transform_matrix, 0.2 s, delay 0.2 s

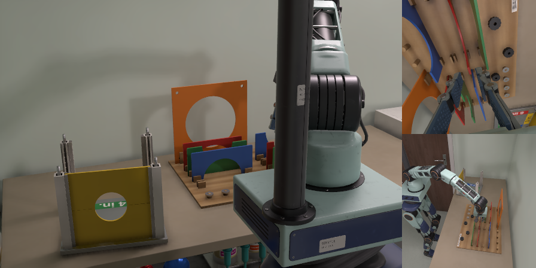R 634 -201 158, 0 29 -96, -100 2 0, 30. Base. Camera -798 524 696, 90 -30 -33, -32 -95 -2
matrix: -0.016 -1.000 0.004 0.634 -0.957 0.017 0.290 -0.201 -0.290 0.001 -0.957 0.158; gripper: 0.030
base: 0.000 0.000 0.000

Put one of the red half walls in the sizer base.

matrix: -0.007 -1.000 0.003 0.634 -0.960 0.007 0.281 -0.198 -0.281 -0.001 -0.960 0.122
